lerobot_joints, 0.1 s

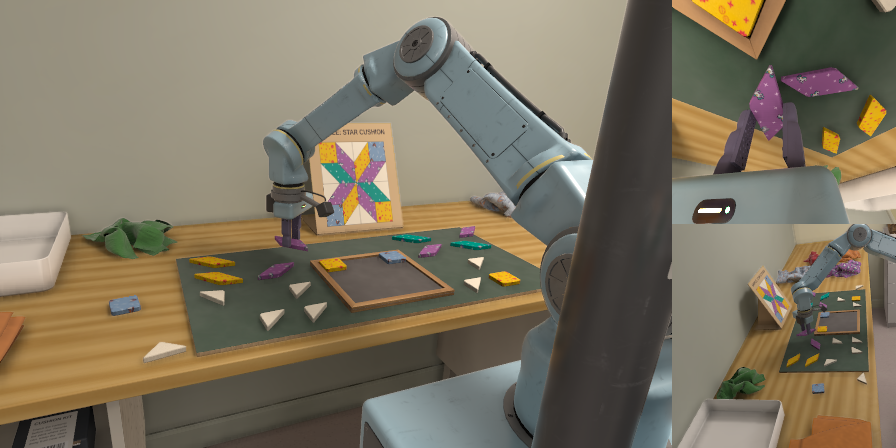R joints 3 55 32 80 -49 63 -26, 650 159 64, 0 1 -100, -72 69 0, 32. Torso joints 435. Base. Camera -214 424 405, 87 -37 -32, -38 -92 4
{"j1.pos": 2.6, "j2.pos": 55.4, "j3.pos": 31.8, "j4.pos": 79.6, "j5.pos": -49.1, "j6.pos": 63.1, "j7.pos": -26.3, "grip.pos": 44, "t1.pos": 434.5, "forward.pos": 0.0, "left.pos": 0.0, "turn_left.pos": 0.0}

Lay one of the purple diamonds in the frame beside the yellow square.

{"j1.pos": 8.1, "j2.pos": 50.7, "j3.pos": 32.0, "j4.pos": 90.8, "j5.pos": -47.9, "j6.pos": 56.1, "j7.pos": -23.8, "grip.pos": 40, "t1.pos": 434.5, "forward.pos": 0.0, "left.pos": 0.2, "turn_left.pos": 0.0}
